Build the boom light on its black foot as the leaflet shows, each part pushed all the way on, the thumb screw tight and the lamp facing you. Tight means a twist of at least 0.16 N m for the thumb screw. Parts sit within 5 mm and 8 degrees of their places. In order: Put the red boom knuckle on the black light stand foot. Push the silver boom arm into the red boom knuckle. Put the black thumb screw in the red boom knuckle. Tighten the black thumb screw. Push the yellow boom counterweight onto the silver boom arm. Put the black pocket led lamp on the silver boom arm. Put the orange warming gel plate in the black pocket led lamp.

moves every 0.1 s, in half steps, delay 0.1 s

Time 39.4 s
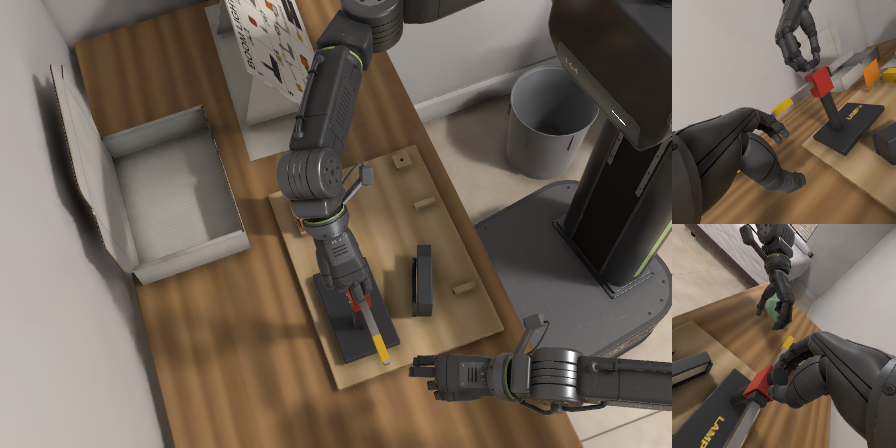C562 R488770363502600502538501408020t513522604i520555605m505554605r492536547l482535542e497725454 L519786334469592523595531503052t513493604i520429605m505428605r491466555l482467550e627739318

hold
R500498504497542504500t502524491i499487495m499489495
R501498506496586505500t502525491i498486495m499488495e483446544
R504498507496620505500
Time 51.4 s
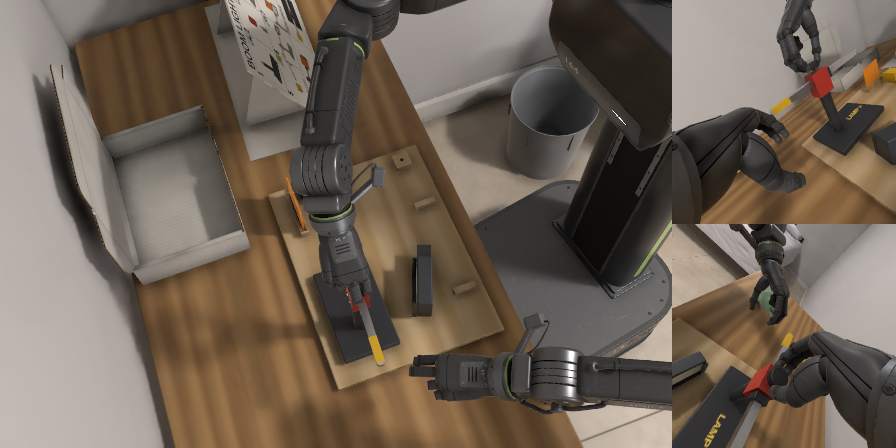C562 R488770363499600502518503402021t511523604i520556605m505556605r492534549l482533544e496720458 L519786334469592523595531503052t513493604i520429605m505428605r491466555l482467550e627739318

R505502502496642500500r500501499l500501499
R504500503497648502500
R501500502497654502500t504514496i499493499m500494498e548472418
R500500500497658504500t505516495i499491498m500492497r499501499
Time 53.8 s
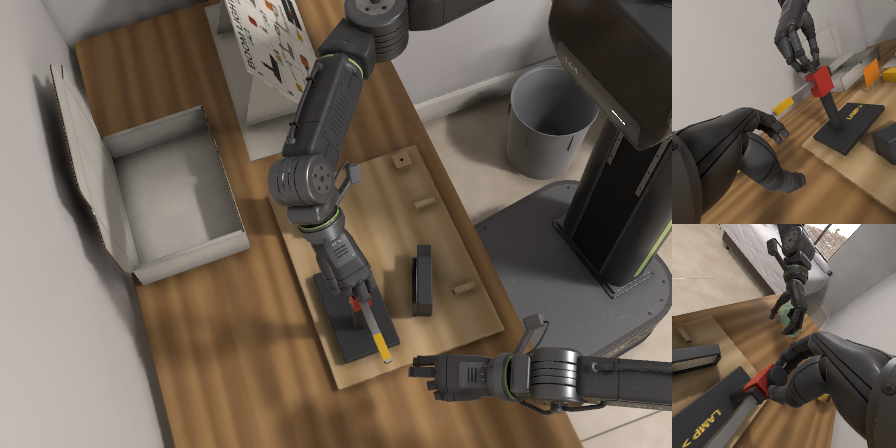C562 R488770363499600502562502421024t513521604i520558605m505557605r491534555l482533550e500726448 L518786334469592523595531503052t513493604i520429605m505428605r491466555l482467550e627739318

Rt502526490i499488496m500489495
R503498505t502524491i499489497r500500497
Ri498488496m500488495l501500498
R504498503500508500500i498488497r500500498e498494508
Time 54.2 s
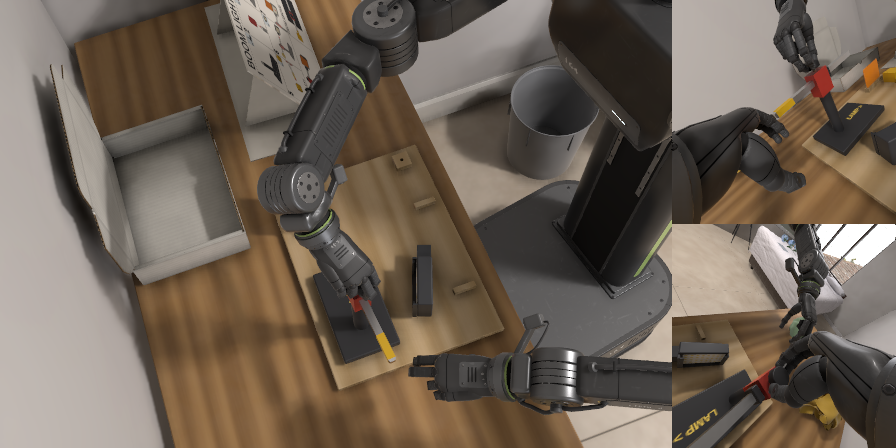C562 R488770364500600500571500430020t513524604i520556605m505556604r492534553l482533548e502727444 L518786334469592523595531503052t513493604i520429605m505428605r491466555l482467550e627739318

R504498503501550502500r500500498l501500498e471484551
R504498503501596502500t502522492i499489497m499489496r500500498l500500498
R502498503498628501500t502521493i499490497r500500498
R505498504496640500500t502519494i498491498m500490497r500500498l500500498
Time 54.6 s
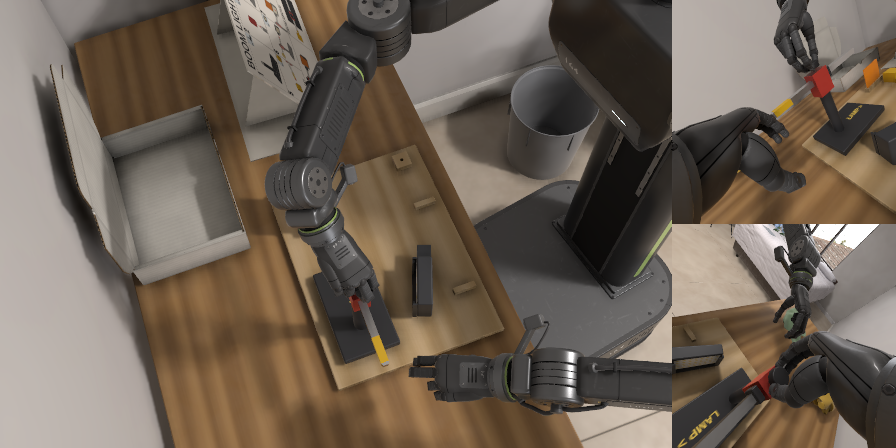C562 R488770363499600502555502417020t513524604i520556605m505556605r492534551l483533546e499725450 L519786334469592523595531503052t513493604i520429605m505428605r491466555l482467550e627739318

R505498504495642498500t502517494i498492498m500491497r500501498l500501498e496400539
R505498502495640498500t502516495i498493498m500492497
R504498503495642498500t502515495i499494498m500493497r500501499
R503498501496648500500t502514496r500501499l500501499
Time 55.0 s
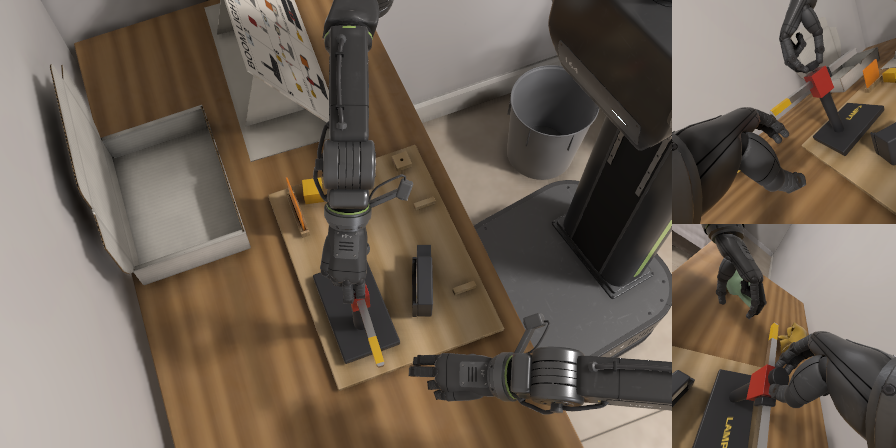C562 R489770363499600502482502402020t512524604i520556605m505556605r492534548l482534543e496711459 L519786334469592523595531503052t513493604i520429605m505428605r491466555l482467550e627739318

R501498502497654502500e557452413
R498498501497660504500t503517495i499491498m500490497
R498496501498660505500t504520493m500489496r500501499e562520390
R501500502502662503500t504522492i498490497m499488496e588518375
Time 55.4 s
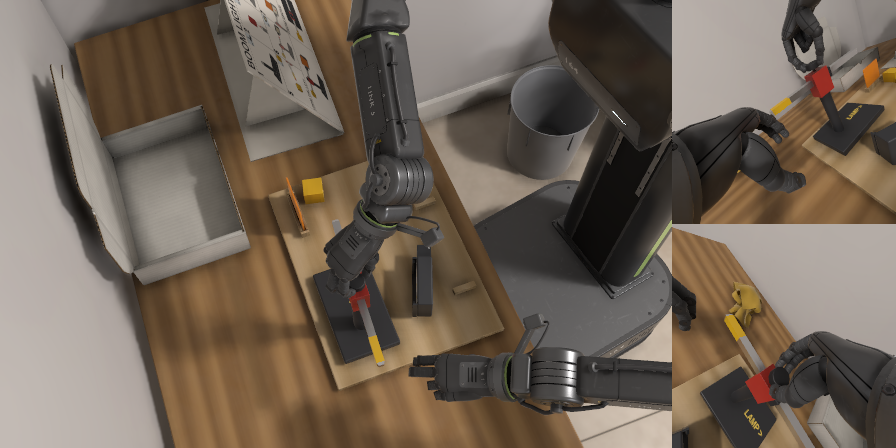C562 R489770363502600501416502446020t512524604i520556605m505557605r492535548l482535543e504702448 L519786334469592523595531503052t513493604i520429605m505428605r491466555l482467550e627739318

R502500503502640503500t502512497i499495499m500495498e603504381
R504498503502600503500t499500500i500501500m500501500r500499501e597490407
R504498503499532503500t500499500i500502500m500502500e543488462
R502498503500454500500t500499500i500502500m500502500e468496534
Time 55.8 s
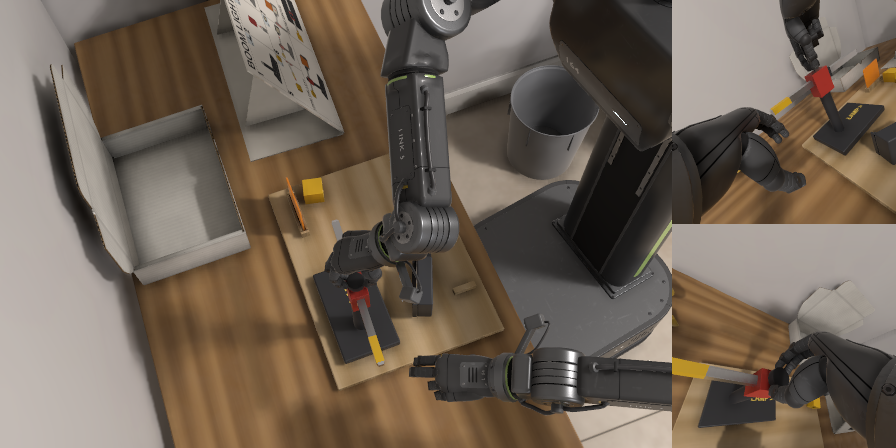C562 R488770363501600500402500520021t512522604i520556605m505557605r492536547l482535542e517702431 L519786334469592523595531503052t513493604i520429605m505428605r491466555l482467550e627739318

R503498505500392500500t501498500i500502500m500502500e415508589
R503496505500358500500t500498500i500503500m500503500
R504494503497342499500i500502500m500502500
R505494502497338499500i500501500m501500500
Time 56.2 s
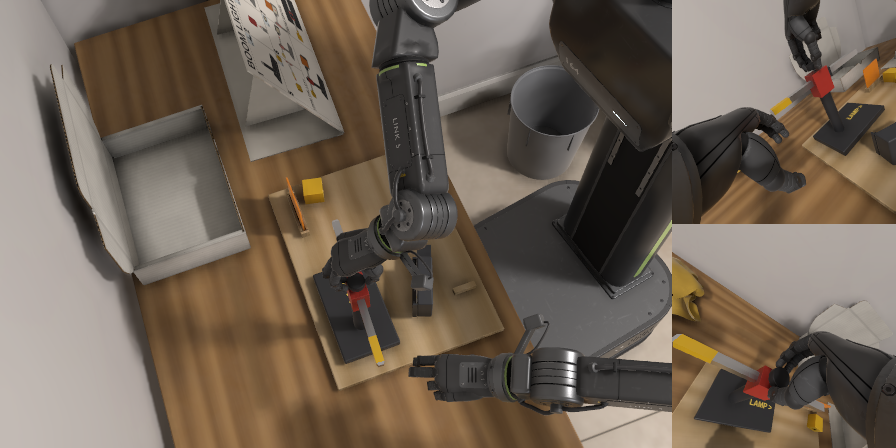C562 R488770363500600501402501482027t512520604i520559605m505560605r492535548l482535542e509702440 L518786334469592523595531503052t513493604i520429605m505428605r491466555l482467550e627739318

R506496503497338499500t500498500m500499500r500500501l500500501e437538600
R502494503496346500500m500500501r500500503l500499503
R497494504496352500500l500499502
R497494502496356500500t501499500r500500503
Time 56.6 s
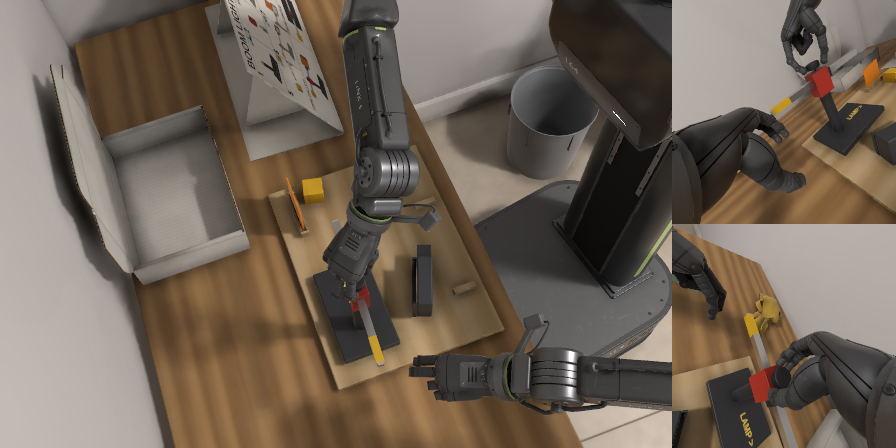C562 R489770363501600503450503413029t512518604i520560605m505561605r492535549l482534544e499706456 L519786334469592523595531503052t513493604i520429605m505428605r491466555l482467550e627739318

R497496502495356498500t501502500i500499500m500497499r500499505l501499505
R497498502496350497500t501505500i500497500m500494499
R499500503495350496500m500495500
R504500503494382494500t500504500i500496500
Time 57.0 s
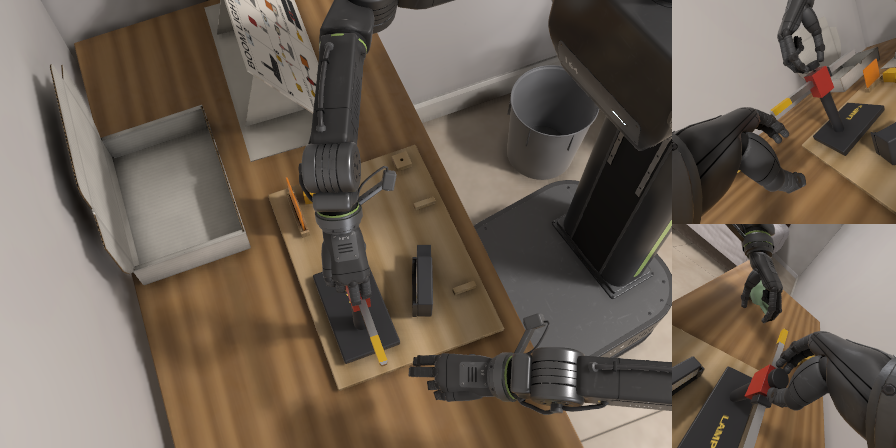C562 R488770363498600503526503403026t512520604i520559605m505558605r492534554l482533548e496721457 L519786334469592523595531503052t513493604i520429605m505428605r491466555l482467550e627739318

Rt500507499i499498500m500498499
Rt501517495i499493498m500494497r500500498l500500498
Rt502525490i498490496m499490495
Rt502524491i499490497r500500497
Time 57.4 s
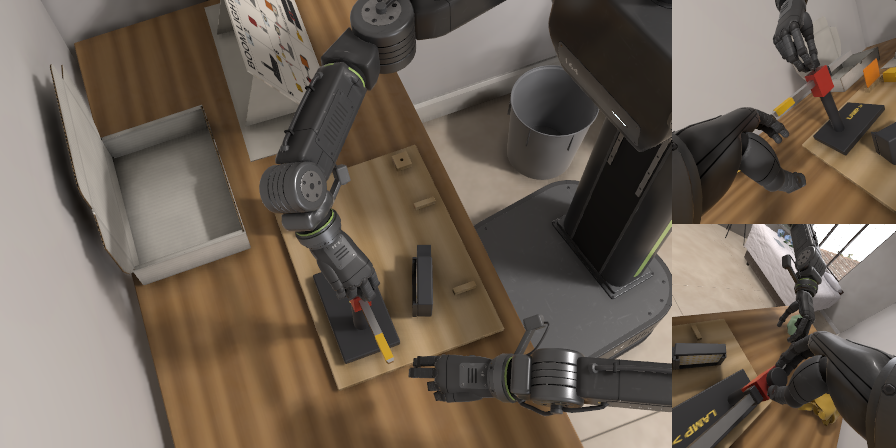C562 R488770363500600500569500428021t513522604i520556605m505555605r492534555l482533549e502727445 L519786334469592523595531503052t513493604i520429605m505428605r491466555l482467550e627739318

Rt502524491i499488497m500488495l501500498
Rr500500498
R502498503501514502500t502522492r500500498l500500498e492492511
R502500503501556502500t502520493i498490497m499489496r500500498l500500498
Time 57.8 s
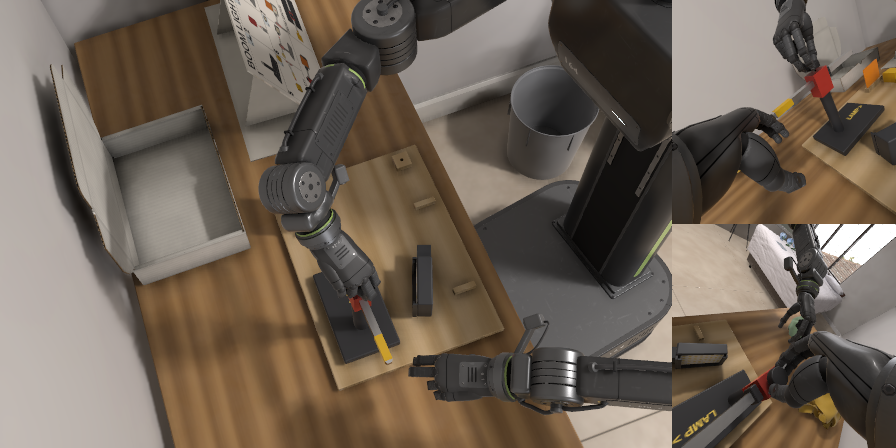C562 R489770363500600500570500429019t513524604i520556605m505556605r492534552l483533547e502727445 L519786334469592523595531503052t513493604i520429605m505428605r491466555l482467550e627739318

R503500505501602502500t501518494i498492498m499491497r500500498
R503500505498630501500t502515495i499493498m499492497r499500498l500501498e461438590
R506500506496642500500t502514496
R505500504495642498500t502513497i499494499m500493498r500501498
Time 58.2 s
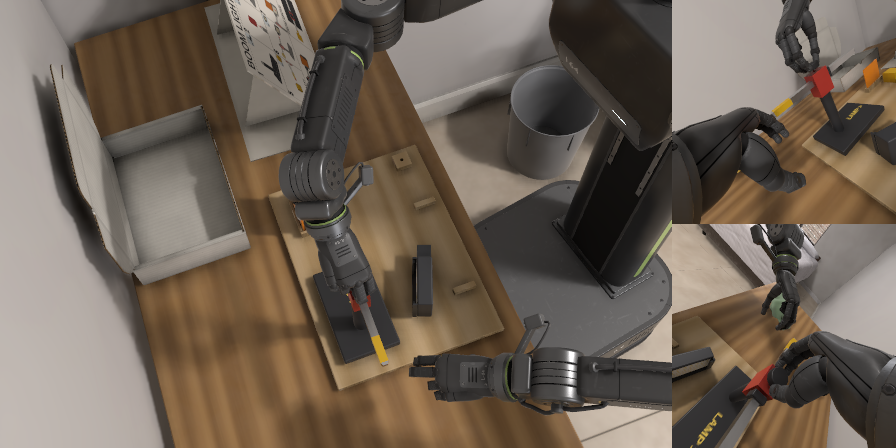C562 R488770363498600502535503406020t512523604i520556605m505556605r492534549l482533544e497722455 L519786334469592523595531503052t513493604i520429605m505428605r491466555l482467550e627739318

R506500503495640498500l500501499
R504500503495642498500r500501499
R504500503497648502500t504512497i499495499m500494498r500501499e543448437
R501500502497654504500t504510497m500495498l500501500
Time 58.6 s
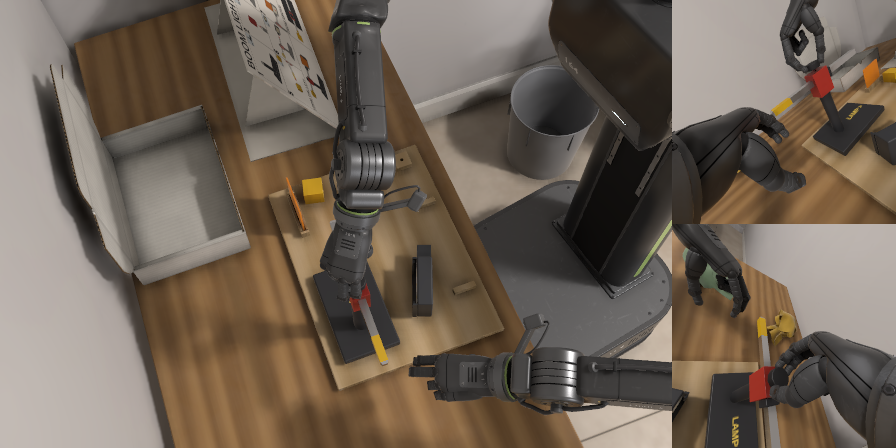C562 R489770363500600502459502409020t510523604i520556605m505556605r492535548l482534543e498706457 L519786334469592523595531503052t513493604i520429605m505428605r491466555l482467550e627739318

R499500503498658505500t504509498i500496499r500501499
R498500501498660505500
R502502503500660504500t503510498i499495499e596506373
R504500503500632504500t501505499i499498500m500498500e605494384
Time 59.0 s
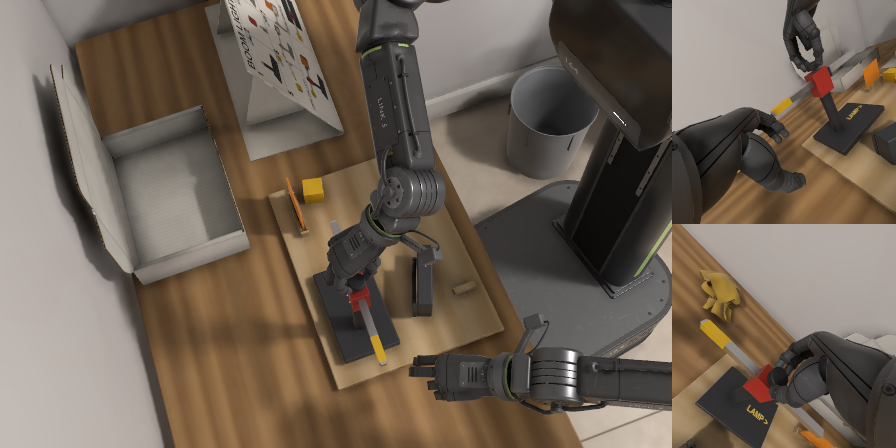C562 R488770363501600501405501469021t512523604i520556605m505556605r492536547l482535543e506703444 L519786334469592523595531503052t513493604i520429605m505428605r491466555l482467550e627739318

R504498503500590504500t500501500i500501500m500501500e591486412
R503498501500516504500t499499500i500501500m500502500e528488477
R502500503501440502500t500498500i500502500m500502500e456500545
R502498503500382500500t500498500i500502500m500502500e408512597
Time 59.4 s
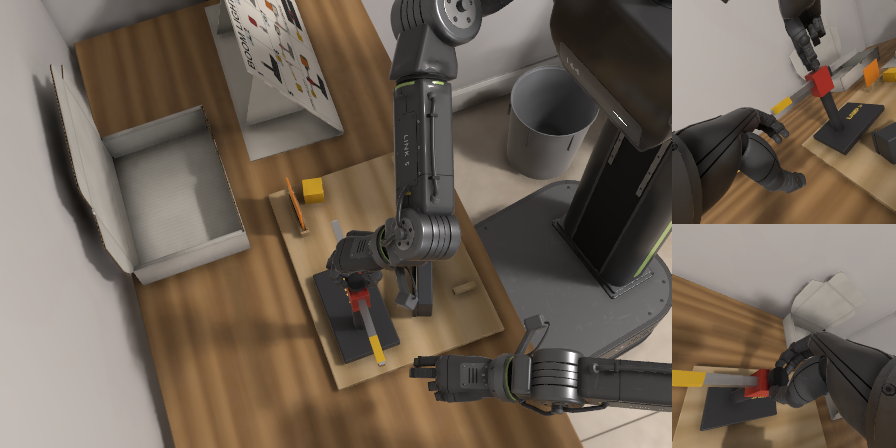C562 R489770363500600500403500524023t511522604i520558605m505557605r492536547l482535543e519702430 L519786333469592523595531503052t513493604i520429605m505428605r491466555l482467550e627739318

R502496503499352498500t500497500i500503500m500503500
R504494503497340499500m500502500
R504494503497338499500t501498500r500499501l500498502e429522611
R504494503498340501500r500498505l500499502
